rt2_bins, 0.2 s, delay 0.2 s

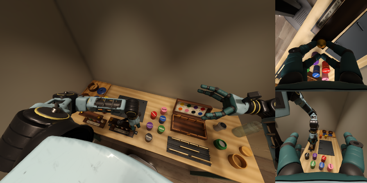R 447 -113 410, -26 96 -12, 95 28 15, 112, tips 19 -66 131, 19 66 131, -19 66 131, -19 -66 131. L 308 166 127, 0 0 -100, 61 79 0, 20, tips 19 19 131, 19 -17 131, -19 -7 127, -19 7 127. Base. Camera 122 35 747, 56 30 -78, 47 -88 0

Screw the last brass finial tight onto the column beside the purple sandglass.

0 128 128 128 128 128 128 0 128 128 128 128 128 128 128 128 128 128 128 128 121 129 128 127 129 41 244 128 128 128 128 128 128 128 128 128 128 129 128 128 128 128
